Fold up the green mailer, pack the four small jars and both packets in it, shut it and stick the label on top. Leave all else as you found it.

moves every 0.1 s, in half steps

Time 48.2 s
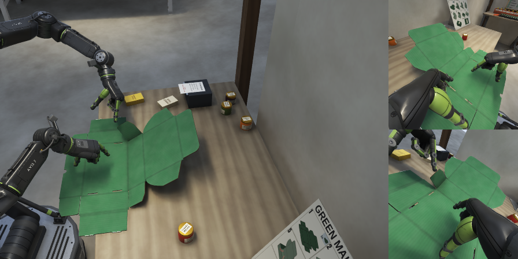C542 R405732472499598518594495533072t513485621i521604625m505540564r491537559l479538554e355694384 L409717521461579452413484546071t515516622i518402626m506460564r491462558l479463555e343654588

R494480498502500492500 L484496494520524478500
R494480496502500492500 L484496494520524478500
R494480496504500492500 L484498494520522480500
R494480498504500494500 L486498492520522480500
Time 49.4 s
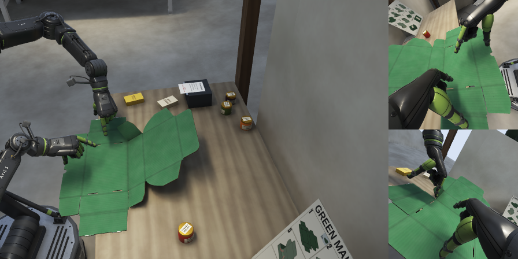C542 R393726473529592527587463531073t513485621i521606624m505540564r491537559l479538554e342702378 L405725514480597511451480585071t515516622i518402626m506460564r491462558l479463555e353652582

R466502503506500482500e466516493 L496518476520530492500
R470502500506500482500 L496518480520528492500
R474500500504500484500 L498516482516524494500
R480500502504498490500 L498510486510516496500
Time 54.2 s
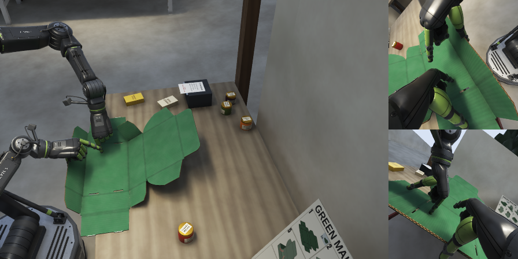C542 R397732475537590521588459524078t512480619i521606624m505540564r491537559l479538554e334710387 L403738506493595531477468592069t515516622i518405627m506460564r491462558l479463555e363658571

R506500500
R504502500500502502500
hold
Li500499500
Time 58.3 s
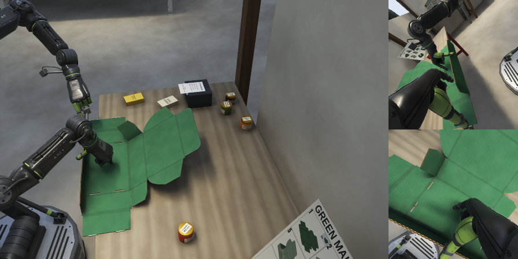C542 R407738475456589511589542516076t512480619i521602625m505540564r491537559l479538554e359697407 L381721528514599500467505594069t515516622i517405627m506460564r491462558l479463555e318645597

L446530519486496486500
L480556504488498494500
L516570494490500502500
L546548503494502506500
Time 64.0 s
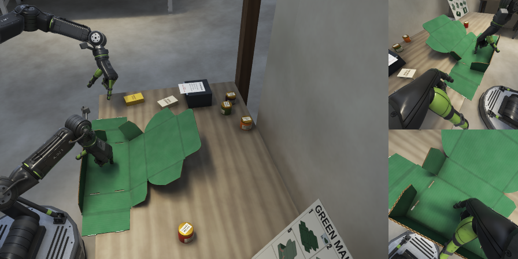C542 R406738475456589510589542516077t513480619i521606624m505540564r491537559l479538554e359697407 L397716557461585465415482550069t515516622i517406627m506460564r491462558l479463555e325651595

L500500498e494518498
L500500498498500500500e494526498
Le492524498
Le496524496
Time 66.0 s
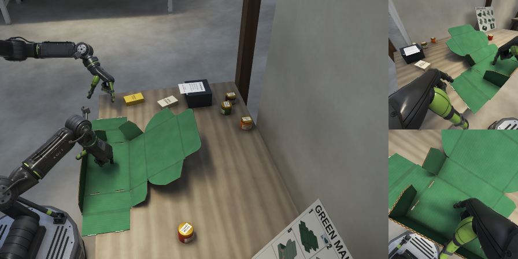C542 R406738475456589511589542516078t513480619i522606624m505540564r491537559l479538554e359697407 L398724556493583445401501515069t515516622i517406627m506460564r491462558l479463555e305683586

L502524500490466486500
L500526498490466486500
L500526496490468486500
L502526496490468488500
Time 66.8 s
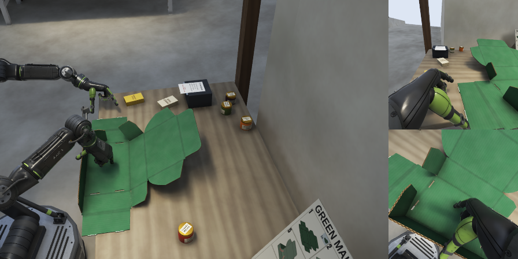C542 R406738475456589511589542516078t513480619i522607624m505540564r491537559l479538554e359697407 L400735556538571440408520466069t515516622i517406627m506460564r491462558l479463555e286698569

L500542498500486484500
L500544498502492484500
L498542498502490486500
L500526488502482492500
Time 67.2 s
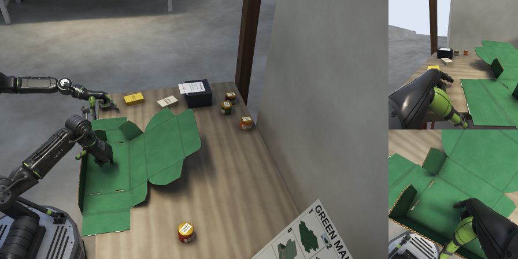C542 R406738475456589510589542516078t513480619i522607624m505540564r491537559l479538554e359697407 L400744556550567445414530458069t515516622i517406627m506460564r491462558l479463555e284706557

L500510476502476498500
L500500472502474498500
L502496474500478500500
L508490482494490508500
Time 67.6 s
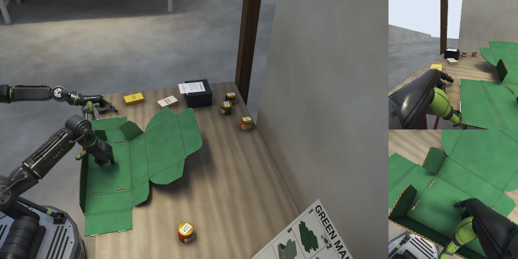C542 R407738475457589510590542516080t510480619i522611622m505540564r491537559l479538554e359697407 L400744551559567454422531445068t510516621i517406627m506460564r491462558l479463555e280709547

L514486486488502516500t507501500
L516484488486506520500t512501500
L516484488486506522500t513499501
L520484486484506522500
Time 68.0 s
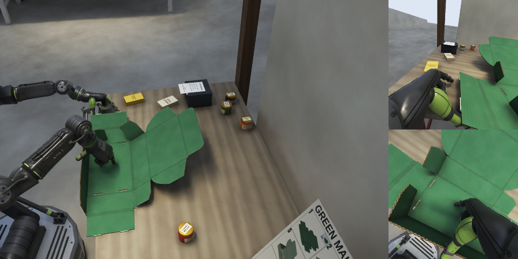C542 R407738475456589510590542516081t510480619i522612621m505540564r491537559l479538554e359697407 L402741549547569445417514446069t520516622i517406627m506460564r491462558l479463555e285712544

L520484492482506520500t504498501
L518484492480506520500t501497501
R496518496 L518486492480506520500t499497501
L520486492482506520500t498497501
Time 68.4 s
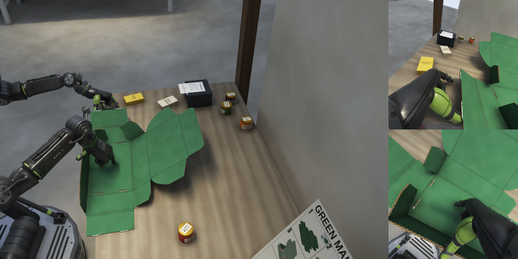C542 R407738475457589510590542516081t511480619i522613621m505540564r491537559l479538554e359697407 L405738547534567433414493450066t520513623i517406627m506460564r491462558l479463555e294712549

L520486490482506518500t499497501
L524488486480508518500t499497501
L528488482480510518500t499497501
L530490480478510518500t499497501
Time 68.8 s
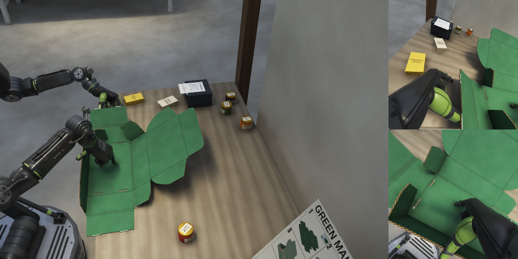C542 R407738475457589510590542516081t511480619i522613621m505540564r491537559l479538554e359697407 L410735543520559422413474458063t516510624i517406627m506460564r491462558l479463555e304711554

L530490482478510518500
L526490482480510516500t501499500
L522490486484508514500t501502499
L514494490490504510500t502504499
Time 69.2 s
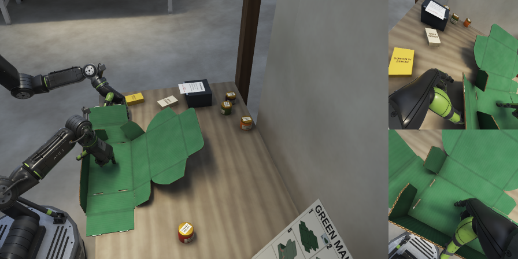C542 R407738475457589510590542516081t511480619i522613621m505540564r491537559l479538554e359697407 L415733540509550414415459468062t514510623i517406627m506460564r491462558l479463555e315709557

L508496494494502504500t502500500
Lt503498501
hold
Lt503498501
Lt503500500
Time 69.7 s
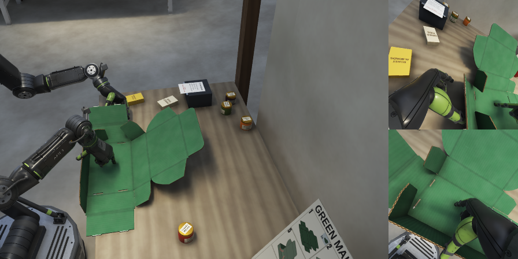C542 R407738475457589510590542516081t511480619i522613621m505540564r491537559l479538554e359697407 L415733539507548413415458469061t515509624i517406627m506460564r491462558l479463555e317709557

L508498494500500502500t503503499
L530498482496500508500t502507497
L552500469492502514500t502505498
L561500465490502516500t502500500
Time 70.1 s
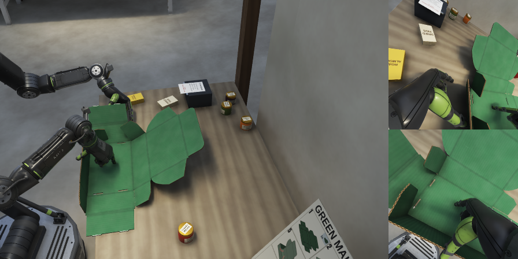C542 R407738475457589510590542516082t511480619i522613621m505540564r491537559l479538554e359697407 L421733536504546411417452472067t515514622i517406627m506460564r491462558l479463555e325708556

L561500465490502514500t504498501
L561500465492502514500t503498501
L555498463492504514500t502498501
L537498461490510510500t501497501
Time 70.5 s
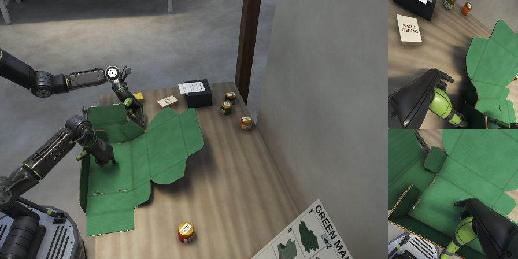C542 R407738475457589510590542516082t511480619i522613621m505540564r491537559l479538554e359697407 L434733529497539408422441478066t516514622i517406627m506460564r491462558l479463555e342703552

L519500462486516506500
L513500462486518504500
L511500460486520504500t501497501
L511500460486520504500
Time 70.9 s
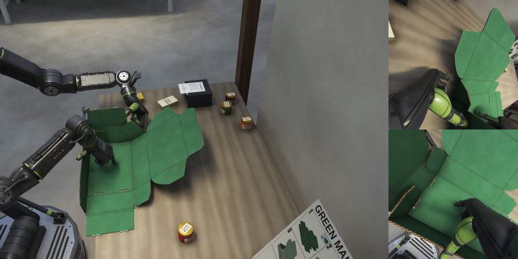C542 R407738475457589510590542516082t511480619i522613621m505540564r491537559l479538554e359697407 L437733522485529406423437493065t515512623i517406627m506460564r491462558l479463555e353697548

L507496462488518500500
L490484472500510488500
L472474480510502478500
L458470487508498486500t501497501
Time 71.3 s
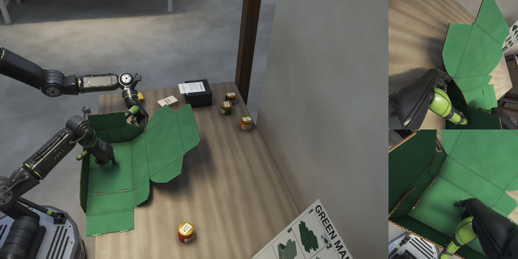C542 R407738475457589511590542516081t511480619i522612622m505540564r491537559l479538554e359697407 L435731515476528407418443504063t516510623i517404627m506460564r491462558l479463555e352699546

L456472487502494502500
L460480487500488516500t501497501
L464488487502486522500
L474492488502488518500t501500500
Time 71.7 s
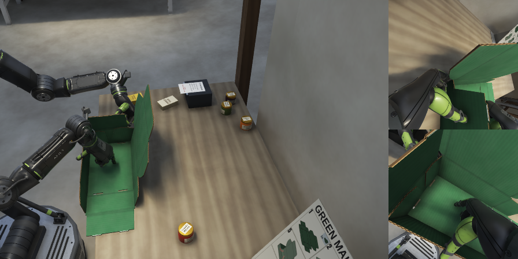C542 R407738475457589511590542516081t511480619i522613621m505540564r491537559l479538554e359697407 L427726512482528406423437496061t516506625i518402626m506460564r491462558l479463555e341705547

L484496490502494512500t501502499
L492498494500498508500
hold
Lt499507499
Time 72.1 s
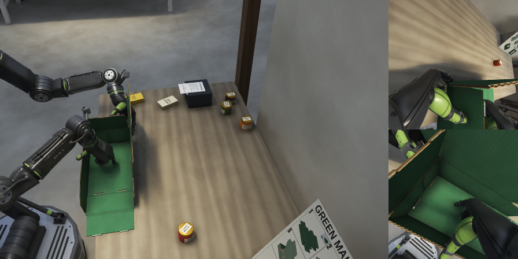C542 R407738475457589511590542516081t511480619i522613621m505540564r491537559l479538554e359697407 L425725511483528405426433493062t515508624i519402626m506460564r491462558l479463555e340706548

Lt499502500
Lt499499501
Lt500498501
L496502496502498500500t500501499
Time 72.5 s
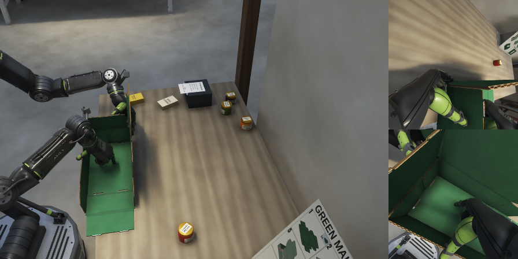C542 R407738475457589511590542516081t511480619i522613621m505540564r491537559l479538554e359697407 L425725511483528405426433493065t514511623i519402626m506460564r491462558l479463555e340706548

R498518496 L494500494506492500500t499506497
R500518496 L492500494508486500500
R502518496 L490500492510482502500
R502518496 L490500492512482500500
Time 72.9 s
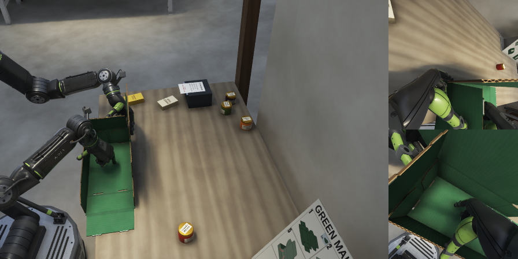C542 R408738475457589511590542516081t511480619i522611622m505540564r491537559l479538554e359697407 L425725511491532406427434485070t513516621i519401626m506460564r491462558l479463555e335708547

L490502488518480494500
L490506484524478486500
L490510484526480480500
L490512484526484478500t500491504
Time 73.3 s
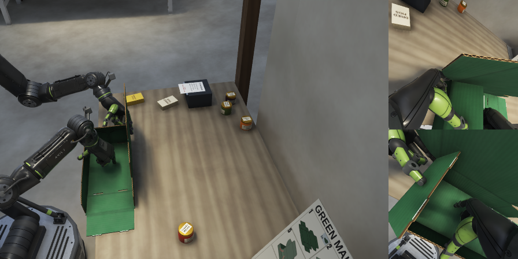C542 R408738475456589511590542516080t511480619i522609623m505540564r491537559l479538554e360696408 L424726508510546412425446463072t516517621i519401626m506460564r491462558l479463555e327712545

L490514486526488478500t499486505
L492514490524494476500t498486504
L496514494522502478500t497491502
L500514498520508480500t496499500
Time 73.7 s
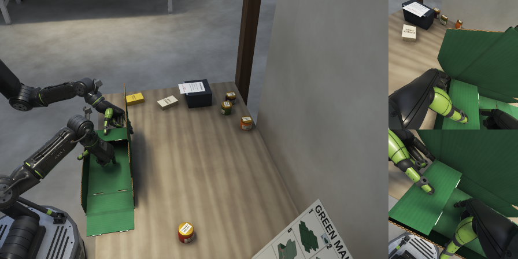C542 R408738475457589511590542516080t511480619i522609623m505540564r491537559l479538554e360696408 L423728507522557421419467453063t518508624i518399625m506460564r491462558l479463555e319714543

L504514502518508484500t494505498
L506512502516506488500
L504510500512504492500
L502508500508502496500t494508497
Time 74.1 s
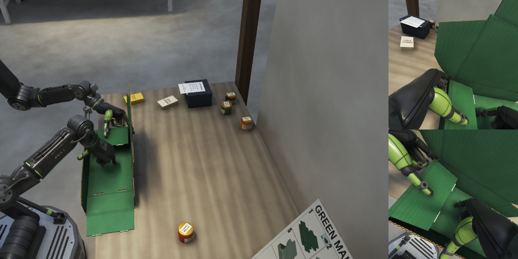C542 R408738475456589511590542516080t511480619i522609623m505540564r491537559l479538554e360696408 L424730507525563426414480453066t517511623i517402626m506460564r491462558l479463555e318714544

Lt493505498
Lt493503498
Lt493498500
Lt492500498
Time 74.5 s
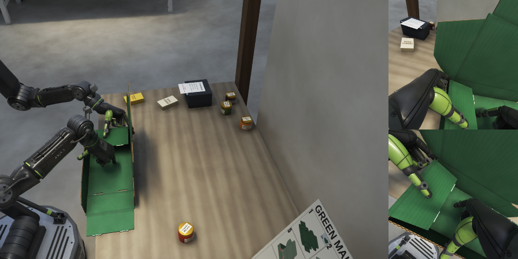C542 R408738475456589511590542516080t511480619i522609623m505540564r491537559l479538554e360696408 L424730507526564427414481453069t515515622i517403626m506460564r491462558l479463555e318714544

R494514496
R486500494
R482484490496498504500
R490468488500490500500i500499500
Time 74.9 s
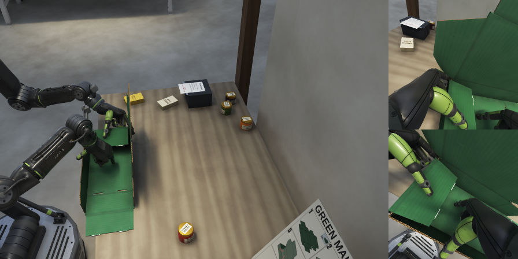C542 R406736475455589509589543516077t512484621i523612622m505540564r491537559l479538554e359697407 L425730507525564427414480453070t514517620i517404627m506460564r491462558l479463555e318714543

R500460484504484496500t500501500
R504458482506480496500
R508458486508478496500 Lt495498500
R512460492512478494500
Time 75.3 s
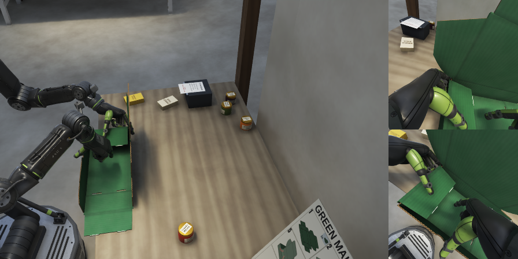C542 R407727472457590507587539531076t512485621i523611622m505540564r491537559l479538554e361694403 L424730507525564427414480453070t513517620i517404627m506460564r491462558l479463555e318714544

R514462498514478494500
R514464502516478496500
R514470506518478498500
R514486518518478498500
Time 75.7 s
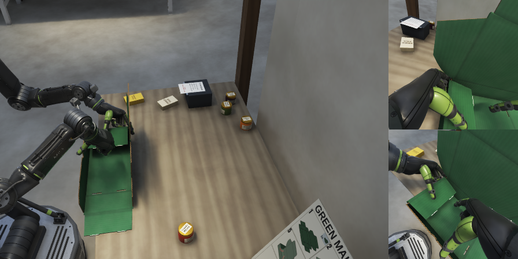C542 R411720472459590511581531549076t512485621i523611622m505540564r491537559l479538554e363692401 L424730507525564427414480453070t513517620i517404627m506460564r491462558l479463555e318714544

R514502530518480500500
R515508536520482502500
R513510536518484500500
R504520530
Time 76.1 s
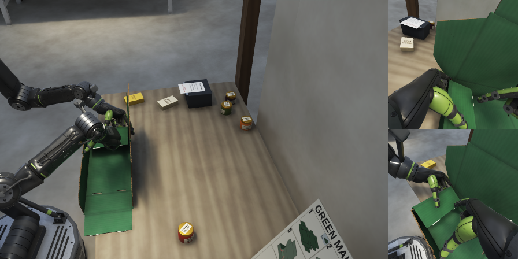C542 R414721480457589517573523564076t512485621i523611622m505540564r491537559l479538554e364691406 L424730507525564427414480453070t513517620i517404627m506460564r491462558l479463555e318714544

R496530524504498500500
R494538516
R494538514 L496504498502500498500
R494538516i500499501 L490508490504494494500
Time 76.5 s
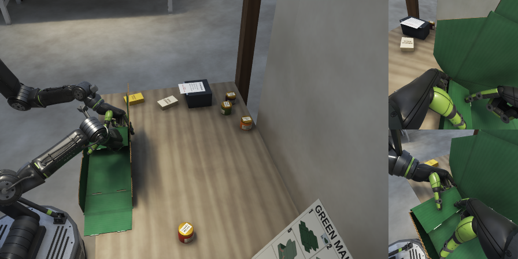C542 R414728484456588518572522565076t512485621i523611622m505540564r491537559l479538554e363693409 L424731507525564427414481453069t511516620i517404627m506460564r491462558l479463555e317714543

R492536522i499498501 L486510482504490492500t500499500
R490530530i499497501 L490508484t501500500
R493522534i499498501 L496506490
R492512530i500498501e506492518 L500504494
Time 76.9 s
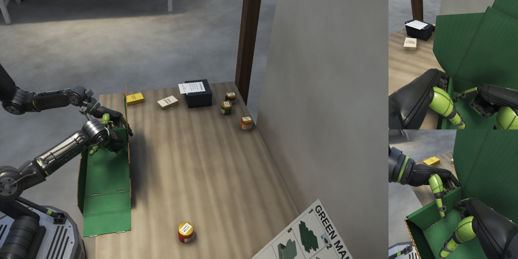C542 R413736491457588518573522565073t512485621i520605624m505540564r491537559l479538554e362694414 L423732505531564430416485449070t509515620i517402626m506460563r491462558l479463555e313716539

R492504524e510488508
R488504526e510490512 Lm499501503
R486504530e508490516
R485506534e508488520 Lm500500505
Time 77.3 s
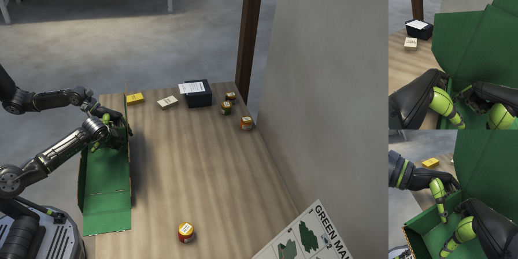C542 R413736494459589519575521563068t512485621i515596626m505540564r491537559l479538554e364692415 L422732506531564430416485448070t509516620i517403626m504459562r491462558l479463555e313716540

R483506536e506488524 Lm501500505
R479508538e506488526 Lm502500505
R479508538e506490526
R480508530
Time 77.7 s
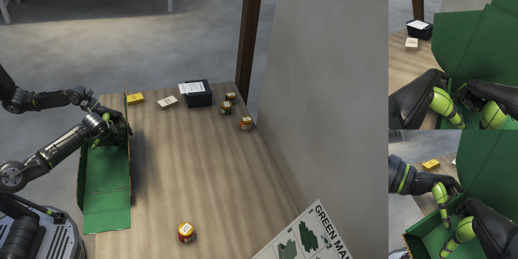C542 R413736499459589519575521562067t512485621i512593627m505540564r491537559l479538554e365690417 L422732507531564430416485448070t509516620i517402626m505459562r491462558l479463555e313716540

Lm502500505
Lm501500505
Lm500500505
R486496516 Lm499500505
R484496528 Lm499500505
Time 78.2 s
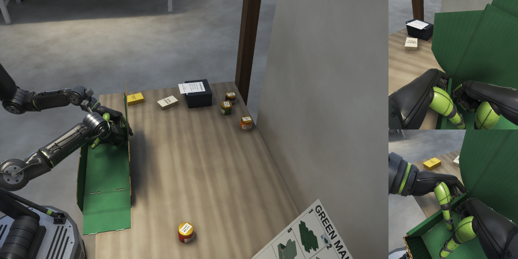C542 R412737500458589518575523563068t512485621i513595626m505540564r491537559l479538554e365690418 L422732507531564430416485449070t509516620i517402626m506459563r491462558l479463555e313716540

R483496534e506488524 Lm499500505
R482498530
Lm500500505
Lm501500505
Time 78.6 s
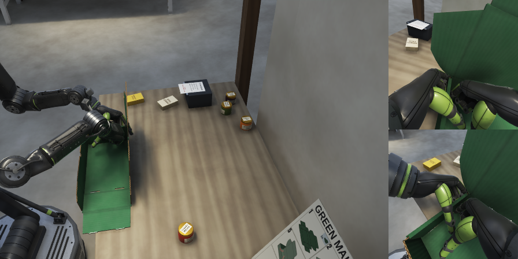C542 R412737501459589518575523562066t512485621i511593627m505540564r491537559l479538554e366688419 L422732507531564430416485448071t509516620i517402626m504458562r491462558l479463555e313716541

Lm502500505
R484494522 Lm502500505
R482494526
R482496530e504490518 Lm502500505
Lm502500505
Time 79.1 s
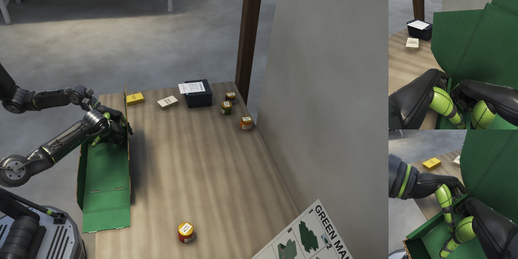C542 R412737502459589517576523561066t512485621i511592627m505540564r491537559l479538554e367687419 L422733508532564430416485448071t509516620i517402626m506457561r491462558l479463555e313716541

Lm501500505
R480494524 Lm501501504
Lm500501504
L502502474m499501504
R480496524 L502512474
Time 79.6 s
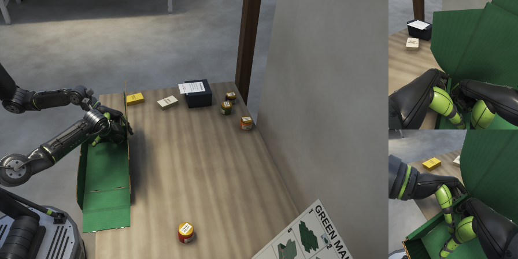C542 R412737502459589517576523561066t512485621i511591627m505540564r491537559l479538554e367687419 L423733508532564430416485448071t509516620i517402626m505456560r491462558l479463555e312716541

R482498518e504492508 L500520474m499501504
R486496500e512488486 L500514474m499500505
R492494478e513488468 L500504474500502502500m500500505
R497492462e511490458 L500496476m501500505
